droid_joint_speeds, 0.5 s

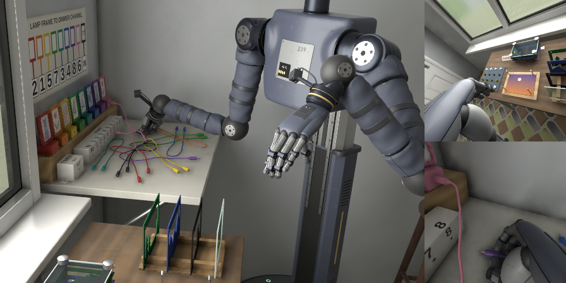R joints 1 5 65 95 -27 -62 84, 224 -706 0, 36 -35 -86, -69 -72 1, 3, tips 17 33 106, 18 58 109, 6 45 64, -10 43 57, -22 42 52. L joints 17 45 2 139 45 -107 33, 423 291 260, 0 0 -100, -100 0 0, 96, tips 15 12 123, 21 -106 124, 4 -106 125, -13 -107 122, -28 -104 102. Torso joints 754. Base. Camera 1150 934 646, -59 -74 -34, -79 61 5

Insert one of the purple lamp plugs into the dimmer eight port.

[-0.06, -0.03, -0.01, 0.16, 0.05, -0.10, -0.04, 0.91, 0.000, -0.003, 0.001, -0.002, 0.008, 0.000, 0.000, 0.000, 0.013, 0.000, -0.002, 0.011, 0.001, -0.005, 0.008, 0.00, 0.00, 0.00, 0.00, 0.00, 0.00, 0.00, 0.00, 0.000, 0.000, 0.000, 0.000, 0.000, 0.000, 0.000, 0.000, 0.000, 0.000, 0.000, 0.000, 0.000, 0.000, 0.000, -0.001, 0.000, 0.000, 0.000]
